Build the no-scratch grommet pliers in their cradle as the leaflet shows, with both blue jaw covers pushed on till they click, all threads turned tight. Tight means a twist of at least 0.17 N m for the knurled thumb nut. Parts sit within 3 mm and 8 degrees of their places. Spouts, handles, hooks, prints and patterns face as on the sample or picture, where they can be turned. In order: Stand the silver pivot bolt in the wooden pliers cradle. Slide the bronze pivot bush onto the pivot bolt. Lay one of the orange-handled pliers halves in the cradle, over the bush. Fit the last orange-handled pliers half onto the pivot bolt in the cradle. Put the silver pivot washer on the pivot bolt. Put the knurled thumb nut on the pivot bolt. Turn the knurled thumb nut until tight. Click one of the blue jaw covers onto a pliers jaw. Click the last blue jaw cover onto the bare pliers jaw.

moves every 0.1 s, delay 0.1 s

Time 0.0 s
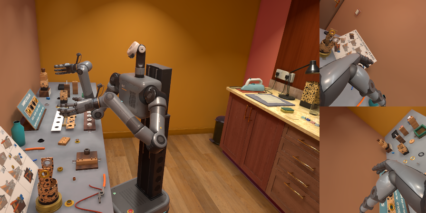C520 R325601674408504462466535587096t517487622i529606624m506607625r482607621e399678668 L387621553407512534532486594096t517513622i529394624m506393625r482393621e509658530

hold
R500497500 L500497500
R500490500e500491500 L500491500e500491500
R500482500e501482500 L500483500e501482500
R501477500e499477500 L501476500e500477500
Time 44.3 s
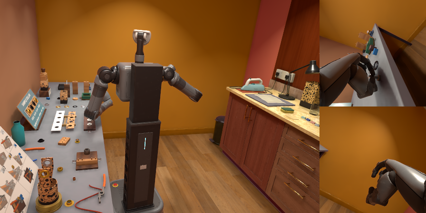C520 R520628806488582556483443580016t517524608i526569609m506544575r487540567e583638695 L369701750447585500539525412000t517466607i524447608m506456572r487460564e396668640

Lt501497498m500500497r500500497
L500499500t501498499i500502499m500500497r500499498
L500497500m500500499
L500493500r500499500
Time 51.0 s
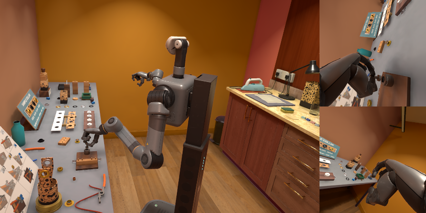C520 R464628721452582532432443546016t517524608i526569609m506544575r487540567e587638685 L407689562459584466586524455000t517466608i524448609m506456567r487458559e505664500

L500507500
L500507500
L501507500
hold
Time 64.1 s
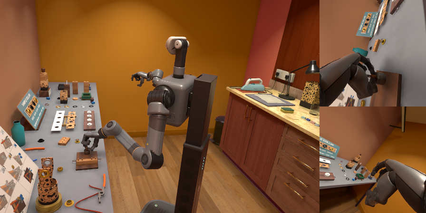C520 R465628721452582532432443546051t516507622i528592625m506557609r487540567e587638685 L407695563461586467586521453001t517468607i525445609m506456565r487458559e505664500

Ri501508498m500538507
Rt500494499m500518500
hold
Rt500498500m500503500
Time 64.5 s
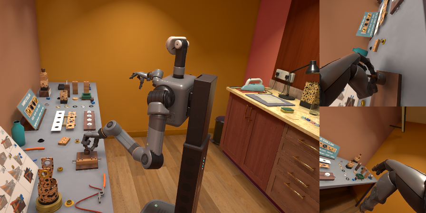C520 R465628721452582532432443546096t517488622i529603625m506605624r487540567e587638685 L407695563461586467586521453001t517468607i525445609m506456565r487458559e505664500

hold
hold
Lt502497499i500503498
Lt501499500i500501500
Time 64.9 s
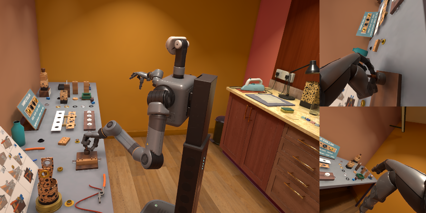C520 R465628721452582532432443546096t517487622i529602625m506607625r487540567e587638685 L407695563461586467586521453001t517468607i525445609m506456565r487458559e505664500

Lt500501500i500499500
Lt500502500i500499500
Lt500502500i500498500
Lt500503500i500498500
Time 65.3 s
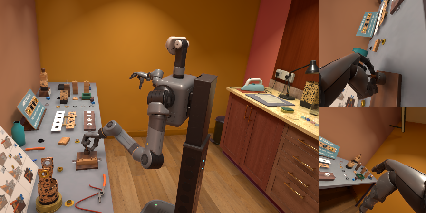C520 R465628721452582532432443546096t517487622i529602625m506607625r487540567e587638685 L407695563461586467586521453004t517470607i525443610m506456565r487458559e505664500

Lt500506500i501493499m500500502r500500501
Lt500510501i501490500m500500505r500501504
Lt501509501i501492500m500500506r500501505
Lt501507500m500500506r500501505
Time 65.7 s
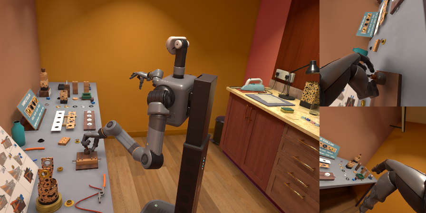C520 R465628721452582532432443546096t517487622i529602625m506607625r487540567e587638685 L407695563461586467586521453017t517478608i526434609m506456569r487459562e505664500

Lt501503500m500500505r500501504
Lt500497500m500500503
L500498499t500494499m500500503r500500502
L500492499t500495500m500500503
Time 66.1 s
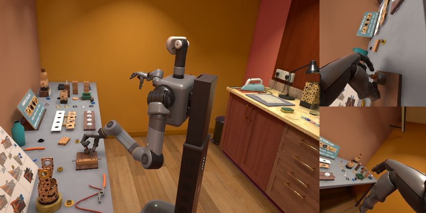C520 R465628721452582532432443546096t517487622i529602625m506607625r487540567e587638685 L408695562461586467586521453017t517478608i526433609m506456574r487460566e505664499

L499483499t500497500
L498470499501500501500
L497460497503500501500
L492455492506500501500m500500499e491496494
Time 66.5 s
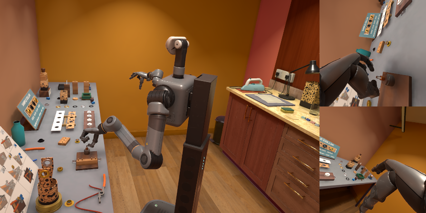C520 R465628721452582532432443546096t517487622i529602625m506607625r487540567e587638685 L407683562460586469586523454014t518475608i526433609m506457575r487460566e503664499

L487454487509499501500e490494492
L483455482511499502500
L480456480513498503500
L479457479514498504500
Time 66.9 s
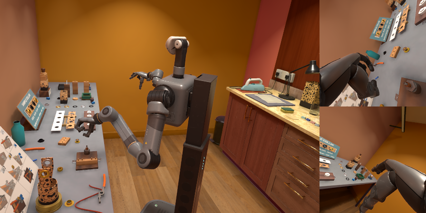C520 R464628721452582532432443546096t517487622i529602625m506607625r487540567e587638685 L400663555458589483585533460014t517475608i526433609m506456575r487460566e500661495

L479457479514499504500
L480458479514499504500
L480458479514498505500
L480459479513498505500
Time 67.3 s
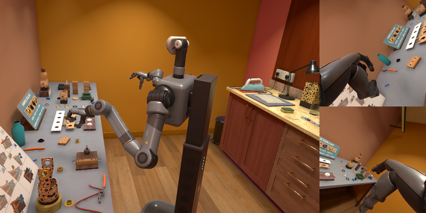C520 R464628721452582532432443546096t517487622i529602625m506607625r487540567e587638685 L391644546451587501583547470014t517475608i526433609m506456575r487460566e497660494

L480461480513498505500
L484468483511499505500
L488476488508499504500
L494486494
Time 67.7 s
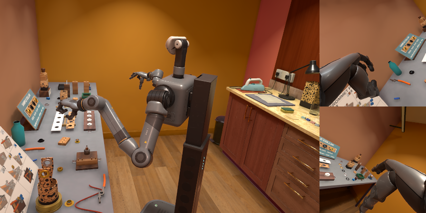C520 R464628721452582532432443546096t517487622i529602625m506607625r487540567e587638685 L384630539445583514580556479014t517475608i526433609m506456575r487460566e492659494

L498495498
hold
hold
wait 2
B501500503
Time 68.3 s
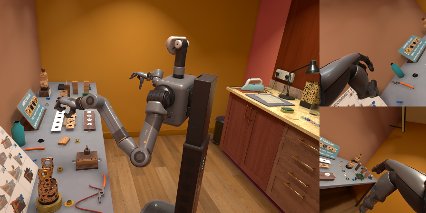C520 R464628721452582532432443546096t517487622i529602625m506607625r487540567e587638685 L384629539445582514580557480014t517475608i526433609m506456575r487460566e491659494

B501500509
B502500518
B503500526
R499500499 B504500532
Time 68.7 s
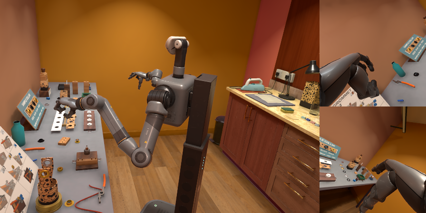C520 R460628719451582530431443544096t517487622i529603625m506607625r487540567e582638687 L385629534444582512580557482014t517475608i526433609m506456575r487460566e494659492

L500500499 B505500538
L500500499 B506500544
R499500500 L500500499 B507500550
B507500556
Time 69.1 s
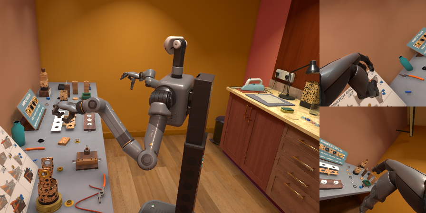C520 R442628709448582525426443536096t517487622i529603625m506607625r487540567e566638691 L388629517443582506582557492014t517475608i526433609m506456575r487460566e503659487

B508500562
R500500499 L500500499 B509501567
B510501572
R499500499 L500500499 B510501577
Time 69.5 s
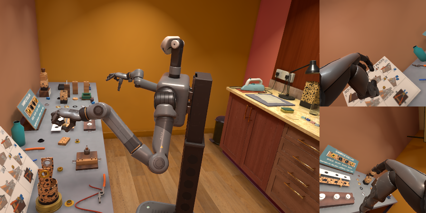C520 R417628690445582515421443522096t517487622i529603625m506607625r487540567e541638694 L398629491443582495582557506014t517475608i526433609m506456575r487460566e517659482

B510501580
B511501583
B512501585
B512501587
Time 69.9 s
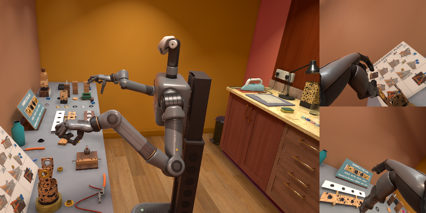C520 R393628663443582504418443506096t517487622i529603625m506607625r487540567e517638693 L415629464445582484579557522014t517475608i526433609m506456575r487460566e531659480

B511501589
L501500500 B511501590
L502500500500499501500 B512501590
B512501589
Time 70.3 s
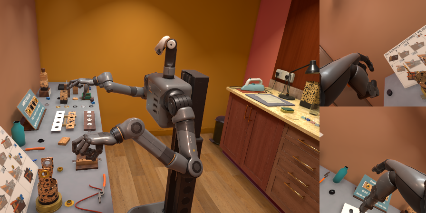C520 R370629618444582487420443482096t517487622i529603625m506607625r487540567e477638680 L447629434452582469569557544014t517475608i526433609m506456575r487460566e556659482

L499500500500500500500 B512501589
B512501587
B512501585
B511501582
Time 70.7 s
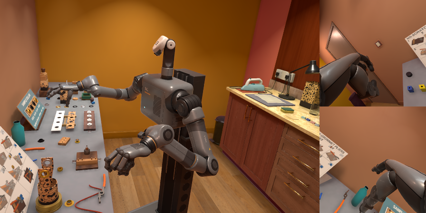C520 R360629574449582474427443463096t517487622i529603625m506607625r487540567e448638661 L481629415461582458556557560014t517475608i526433609m506456575r487460566e575659489

B510501579
B510501575
B509501571
B509501566
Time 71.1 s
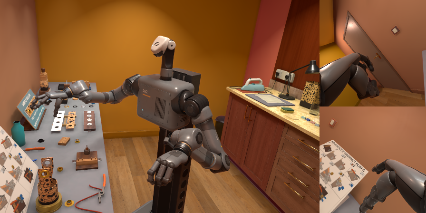C520 R362628534456582463437443447096t517487622i529603625m506607625r487540567e428638639 L516629406471582450541557571014t517475608i526433609m506456575r487460566e589659499

B508501561
B508500555
R500500501 B507500549
R500500502 L499500500 B506500543
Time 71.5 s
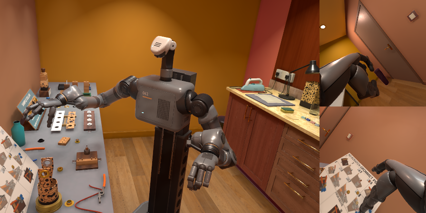C520 R369628503463582456447443437096t517487622i529603625m506607625r487540567e416638619 L543629405481582446528557577014t517475608i526433609m506456575r487460566e599659509

B505500537
R500499501 B504500530
B503500523
L499499501 B502500517
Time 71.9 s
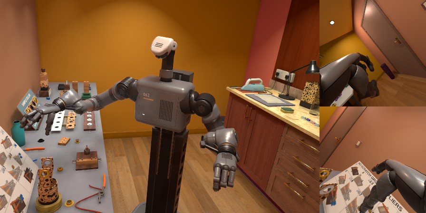C520 R375629487468582453454443432096t517487622i529603625m506607625r487540567e412638610 L558629406486582444520557579014t517475608i526433609m506456575r487460566e602659514

R499500502 L498499501 B502500510
hold
hold
hold
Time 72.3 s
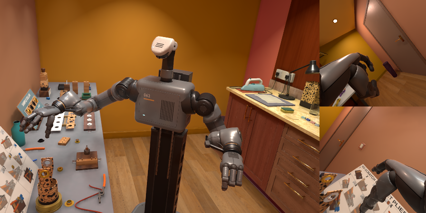C520 R378629482470582451456443431096t517487622i529603625m506607625r487540567e411638605 L563629407488582444517557580014t517475608i526433609m506456575r487460566e604659516

hold
L501500500500501500500
hold
hold
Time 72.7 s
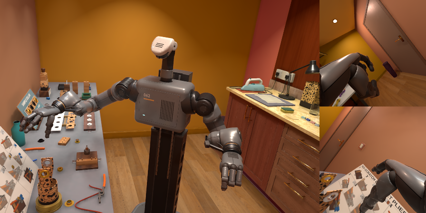C520 R378628482470582451456443431096t517487622i529603625m506607625r487540567e411638605 L563629407488582444518557580014t517475608i526433609m506456575r487460566e604659516

R500500501t500503501i500501500m500499500
R498502505501503499500t500509502i500496500m500494500
R495505509501507499500t500514502i499490500m500488500
R492509514502512498500t500513501i499488500m500488500
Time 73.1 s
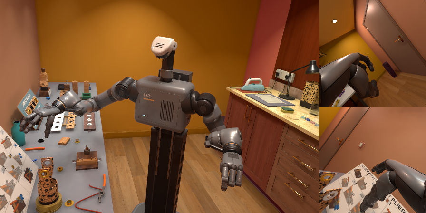C520 R376630484468583454452444432089t517494623i528598625m506601625r487540567e412639606 L563629407488582444518557580014t517475608i526433609m506456575r487460566e604659516

R490511518503515498500i499489500m500488500
R488512521504516497500i499489500m500488500
R488514522504517496500i499489500m500488500
R487514522503518496500t499502498i499489500m500488500
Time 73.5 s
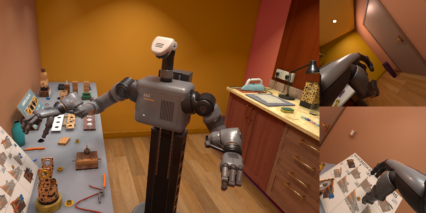C520 R371635493462586466435449443064t517504624i527583625m506586625r487540567e415643606 L563629407487582444518557580014t517475608i526433609m506456575r487460566e604659516

R487513522503518497500t499508499i499489500m500488500e502504498
R487513522503518496500t500511500i499489500m500488500e501502498
R487513522503518496500t500511500i499494500m500495500
R486513522502518496500t500511500i500496500m500495500
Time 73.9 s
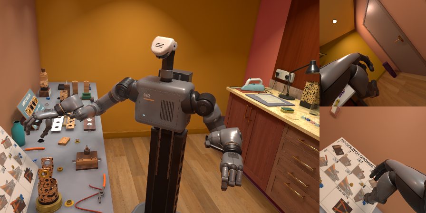C520 R364641503460590481419455462041t517513624i526571625m506572625r487540567e416645605 L563628407488582444518557580014t517475608i526433609m506456575r487460566e604659516

R486514523502517496500t500511500m500497500
R486514523502517495500t500503499i500497499m500497499
R487513523501518495500t501513497i499492498m500491497r500501498
R487513522501518496500t500503500i500501500m500499500r500501500e499504494
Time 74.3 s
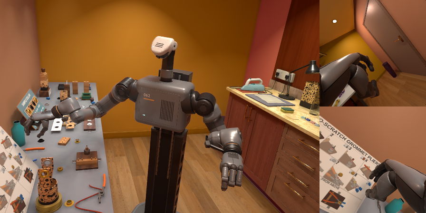C520 R358647513463593493409462484028t517523623i525567624m506568623r487540566e418648603 L563629407488582444518557580014t517475608i526433609m506456575r487460566e604659516

R486513522501518496500t500507499i500498500m500498500r500500499e498503494
R485513523501518495500t500497502i500504501m500504502r500500501e499504493
R486513523500518495500t500498501
R486513523500517496500t500497501r500500501
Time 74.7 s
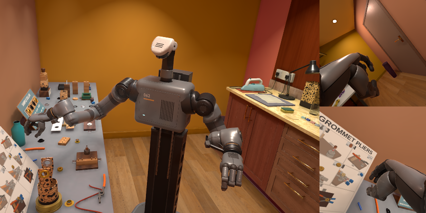C520 R352653524469595503405469509026t517526624i525568625m506568625r487541566e418649600 L563629407487582444518557580014t517475608i526433609m506456575r487460566e604659516

R486514523500517496500
R486513523499518495500i500501500
R486513523499518495500
R486514523499517496500
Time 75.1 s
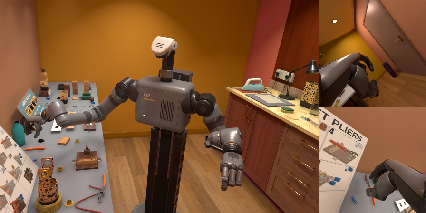C520 R345659534478597509409476535028t517525624i526569625m506569625r487540567e418652596 L563629407487582444518557580014t517475608i526433609m506456575r487460566e604659516

R486513524498517497500e498502494
R486513524498518496500e497501493
R485513524498518496500e497501491
R486514524497518497500
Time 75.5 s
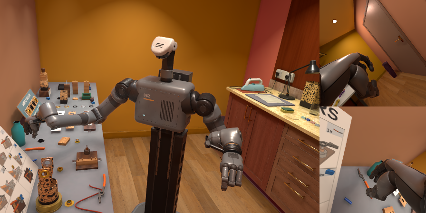C520 R339665544486599510421483558028t517525624i526569625m506569625r487540567e418653592 L563628407487582444518557580014t517475608i526433609m506456575r487460566e604659516

R486513523497517497500
R486513524497517497500
R486514524497518497500
R486516524497518498500
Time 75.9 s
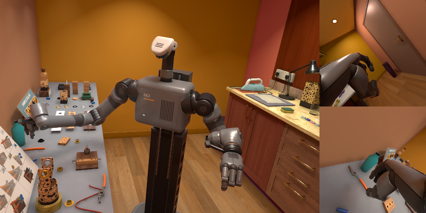C520 R332671554494599508439490578028t517525624i526569625m506569625r487540567e416653587 L563629407487582444518557580014t517475608i526433609m506456575r487460566e604659516

R486518524497517498500
R488528522497515498500
R490536518497512499500e499501495
R495533510498507500500
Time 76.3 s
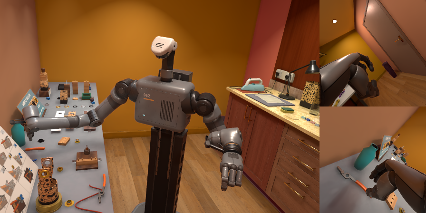C520 R327683563499600504458496591028t517525624i526569625m506569625r487540567e415653584 L563629407487582444518557580014t517475608i526433609m506456575r487460566e604659516

R498523504
R500513500
R501507499
hold
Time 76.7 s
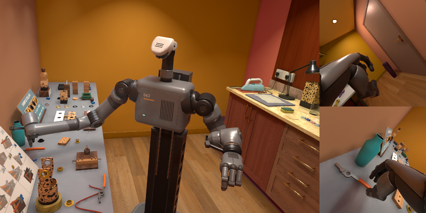C520 R326690564499600503460496591028t517525624i526569625m506569625r487540567e416654583 L563629406487582444518557580014t517475608i526433609m506456575r487460566e604659516

R500501500
hold
hold
R500500500500501500500
hold
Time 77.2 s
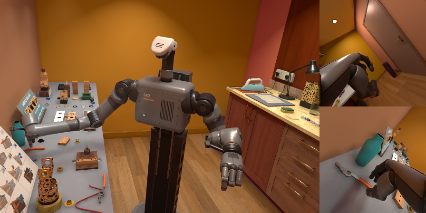C520 R326691564498600503460496591028t517525624i526569625m506569625r487540567e416655583 L563629407488582444518557580014t517475608i526433609m506456575r487460566e604659516

hold
R494503503
R489506506500501500500
R486511507
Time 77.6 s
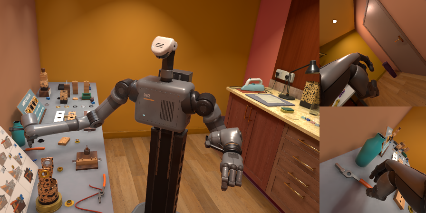C520 R324692565499600503461496592028t517525624i526569625m506569625r487540567e415654582 L563629407487582444518557580014t517475608i526433609m506456575r487460566e604659516

R486514506501501500500
R492514503
R498513501
R500513500
